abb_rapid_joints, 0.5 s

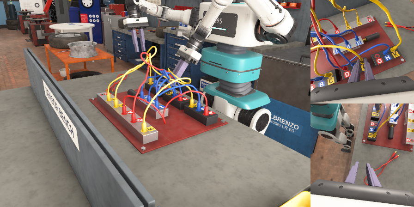R joints 102 92 -85 114 113 -99 -65, 330 -384 1050, -1 29 -96, 100 2 0, 30. L joints 125 2 -118 129 70 -61 119, 372 -25 973, 51 -13 -85, -24 -97 0, 14. Torso joints 387. Base. Camera 1006 834 1342, -49 -77 -41, -84 54 1
T_ROB_R: MoveAbsJ [102.3,92.2,-85.4,113.9,112.7,-99.0,-65.3], vmax, fine, tool0;
T_ROB_R: g_MoveTo 30.1;
T_ROB_L: MoveAbsJ [125.0,1.6,-117.5,128.5,70.2,-60.6,119.2], vmax, fine, tool0;
T_ROB_L: g_MoveTo 13.6;
Set_torso [386.6];
Set_base [0.0,0.0,0.0];

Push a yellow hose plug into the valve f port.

T_ROB_R: MoveAbsJ [102.4,92.2,-85.4,113.9,112.7,-99.0,-65.3], vmax, fine, tool0;
T_ROB_L: MoveAbsJ [124.4,1.0,-118.5,128.1,68.8,-60.5,119.9], vmax, fine, tool0;
T_ROB_L: g_MoveTo 0.4;
Set_base [0.0,0.1,0.0];
